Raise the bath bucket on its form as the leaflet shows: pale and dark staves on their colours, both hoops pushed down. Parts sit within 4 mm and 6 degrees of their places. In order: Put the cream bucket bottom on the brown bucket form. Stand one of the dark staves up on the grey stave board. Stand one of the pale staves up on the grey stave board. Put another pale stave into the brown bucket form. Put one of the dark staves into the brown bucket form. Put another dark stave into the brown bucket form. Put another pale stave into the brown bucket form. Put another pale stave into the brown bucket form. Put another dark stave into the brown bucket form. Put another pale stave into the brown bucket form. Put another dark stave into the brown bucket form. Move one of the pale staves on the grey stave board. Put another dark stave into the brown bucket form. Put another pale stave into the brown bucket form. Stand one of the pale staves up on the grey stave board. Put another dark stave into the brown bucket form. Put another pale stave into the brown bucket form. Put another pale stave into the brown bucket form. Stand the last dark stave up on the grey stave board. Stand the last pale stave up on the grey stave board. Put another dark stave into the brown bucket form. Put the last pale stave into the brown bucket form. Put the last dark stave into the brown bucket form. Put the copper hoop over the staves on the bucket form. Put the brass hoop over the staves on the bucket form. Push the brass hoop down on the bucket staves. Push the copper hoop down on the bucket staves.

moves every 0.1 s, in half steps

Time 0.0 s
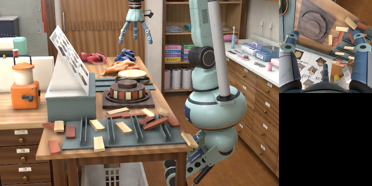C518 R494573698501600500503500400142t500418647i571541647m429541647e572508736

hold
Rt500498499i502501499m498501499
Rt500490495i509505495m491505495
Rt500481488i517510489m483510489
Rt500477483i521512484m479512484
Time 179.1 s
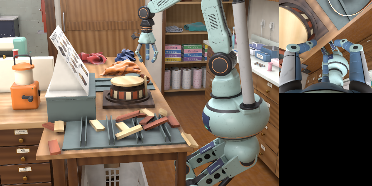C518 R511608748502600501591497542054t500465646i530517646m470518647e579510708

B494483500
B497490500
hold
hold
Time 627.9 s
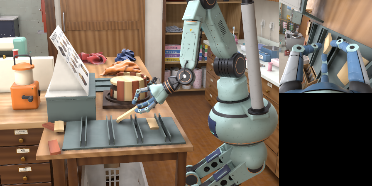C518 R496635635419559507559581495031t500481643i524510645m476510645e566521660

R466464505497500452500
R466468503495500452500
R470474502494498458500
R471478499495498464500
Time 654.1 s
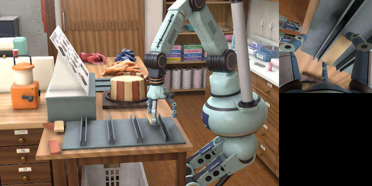C518 R522645630510599501402510485117t500436649i560531647m439531648e557525679

R469458510493456497500
R458464514491444498500
R454470515491436496500
R450482516491434494500
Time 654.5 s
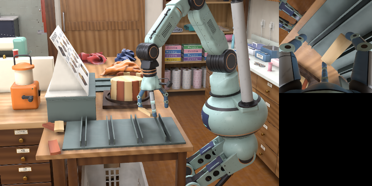C518 R514636632512599499416510447117t500436649i560530647m439530648e557524683

R444492517493434493500
R442500517493432493500
R442502517494432491500
R445504519496434491500
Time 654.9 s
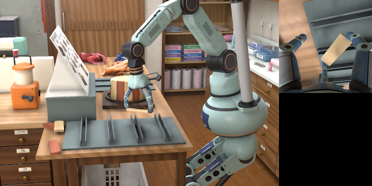C518 R502636636519598501452510413117t500436649i560530647m439530648e549530682

R442508517496432491500
R446518515498432490500
R452526514498436490500
R465526511498452492500
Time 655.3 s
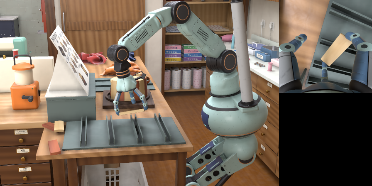C518 R490639640524597509500509400117t500436649i560530647m439530648e540540678

R477522509501468496500
R491516504
R498510500500496500500
R500506500
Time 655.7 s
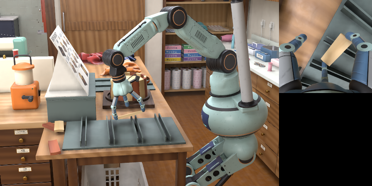C518 R487643641525596513515509402117t500436649i560530647m439530648e537544676

hold
hold
hold
R500500500
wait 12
R498504502
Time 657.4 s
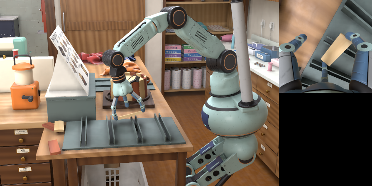C518 R487643641525596513515509402117t500436649i560530647m439530648e537544676

R496506503
R497508505
R499508504
R500508502
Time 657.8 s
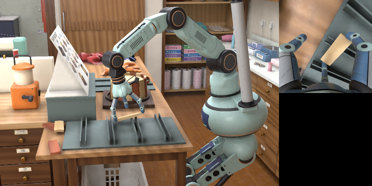C518 R487645642525596513515509402117t500436649i560530647m439530648e536545676

R500508500
R500506500
R500506500
R500500500
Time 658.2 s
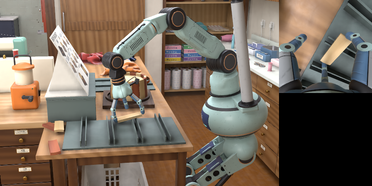C518 R487646642525596513515509402117t500436649i560530647m439530648e536545676

hold
hold
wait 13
Rt500499500i488497502m512497502
Rt500494499i496501501m504501501
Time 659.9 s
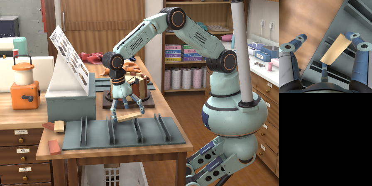C518 R487645642525596513515509402117t500436649i560530647m439530648e536545676

Rt500488498i504506500m496506500
Rt500488498i507508499m493508499
Ri507508499m494508499
Ri504504499
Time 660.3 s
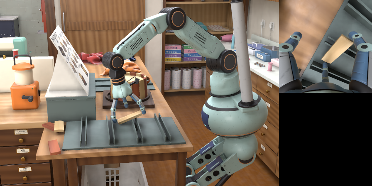C518 R487645642525596513515509402137t500424647i567537647m433537647e536545676

Rm499502500
hold
hold
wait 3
R498498500
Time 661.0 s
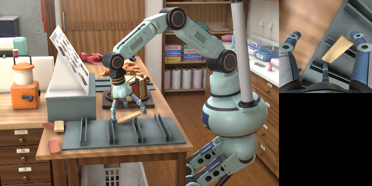C518 R487645642525596513515509402140t500423647i568539647m432539647e536545676

R498496500
R498486498
R494472499
R495468497507488503500t500512500i489494500m509494500
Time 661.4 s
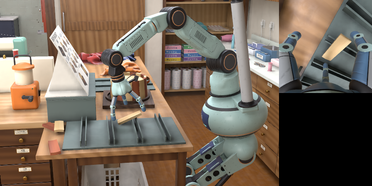C518 R486641642525596513516510402139t500423647i567539647m433539647e536544676

R503472493516470507500t500513500
R514478489525454513500i490495500m508495499
R520482486530442519500t500505500i490495500m508496499
R524486487529436523500t500503500i490494500m509495500
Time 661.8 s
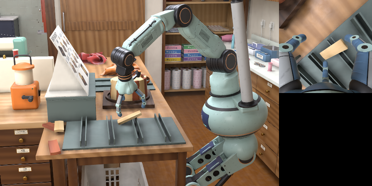C518 R488637640505593537548530418110t500437647i553531647m445532647e542542671

R524486489528436527500t500504500i490494500m510494500
R526486489524436530500t500506500i490494500m510494500
R526486489520436531500t500508500i490494500m510494500
R525486493515436534500t500508500i490494500m510494500
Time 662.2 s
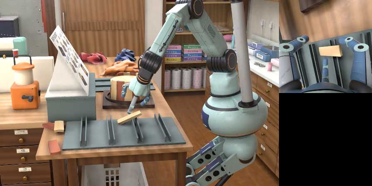C518 R492633638465583544570554454086t500444647i541524647m457525647e554533669

R523486493511438537500t500508500i490494500m510494500
R523486493507436537500t500508500i496497500m509495500
R524488495503436538500t500509500i496498500m505498500
R522488496497436537500t500511500m503498500
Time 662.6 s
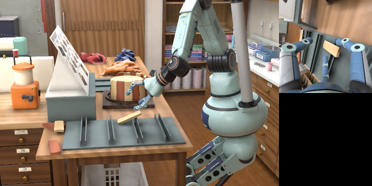C518 R496630637427566521565575490067t500455647i534520647m466520647e564524674

R522488496493436536500t500503499i494497499m505497499
R518492497494446530500t500510497i485491495m516491495
R514500497494462520500t500504499i496497499m504498499
R506504497496480511500t500512498i491495497m510495497
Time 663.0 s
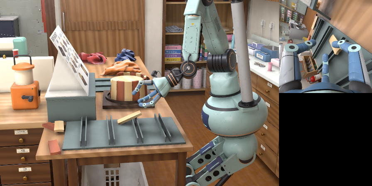C518 R499629635415551490551586506046t500464645i525514645m475514645e567520680

R500504498t500499501i508505502m492505502
Ri508505502
R500502500
Rt500498501m496502501
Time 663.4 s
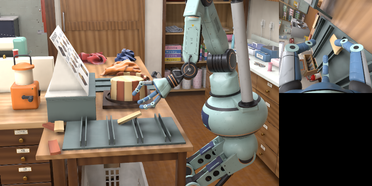C518 R499629635414550489550586507057t500463646i532518646m469518646e566520680

hold
hold
R498510502
R498522502
R500530502
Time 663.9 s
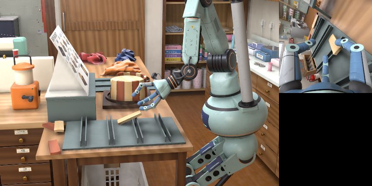C518 R499632635414550489550586507059t500462647i532519646m468519646e565522678

R501530504
R500522502
R500514502
hold
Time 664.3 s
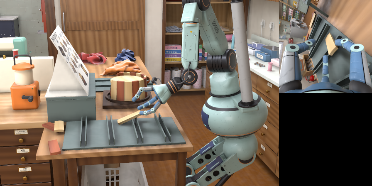C518 R499637636414550489550586507059t500462647i532519646m468519646e562524674

hold
hold
R500504500
R500508500
R500512500
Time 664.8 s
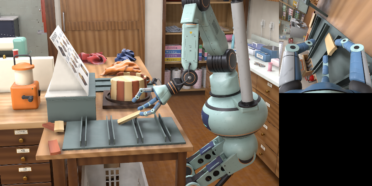C518 R499638636414550489550586507059t500462647i532519646m468519646e562525674

R500514500
R500512502
R500510502
hold
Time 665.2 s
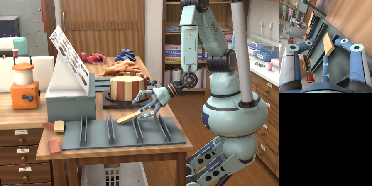C518 R499640636414550489550586507059t500462647i532519646m468519646e560527672

hold
hold
R500502500t500512500i490494500m510494500
hold
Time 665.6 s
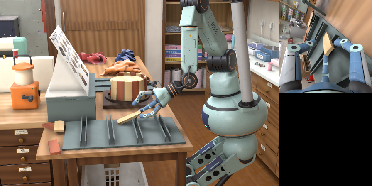C518 R499641636414550489550586507048t500468647i528516647m472516647e560527672

Rt500512500i490494500m510494500
Rt500502499i497498499m503498499
Rt500503498i494497497m506497497
Rt500505497i490495495m510495495
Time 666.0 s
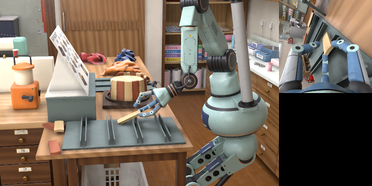C518 R499641636414550489550586507036t500476645i524512646m476512646e560527671

Rt500507497i488495495m512494495
Ri489496496
Rm511497496
hold
hold
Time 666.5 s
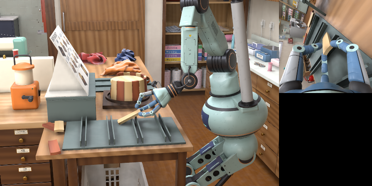C518 R499641636414550489550586507030t500482643i523510645m477509645e560527672

hold
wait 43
R494486499502500487500
R488474500503500475500
R486468501504500467500
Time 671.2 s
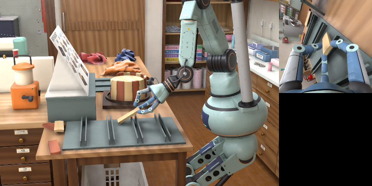C518 R498638636421560490560580508030t500482643i523509645m477509645e562523677

R487472498504500467500
R491482496502500479500
R497492496500498492500
hold
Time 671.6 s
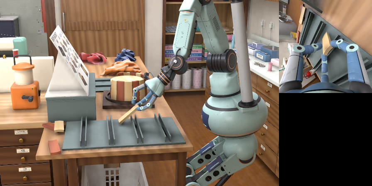C518 R497635636429570491570571509030t500482643i523509645m477509645e566519684

hold
hold
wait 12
R500488500
R498472502500502500500
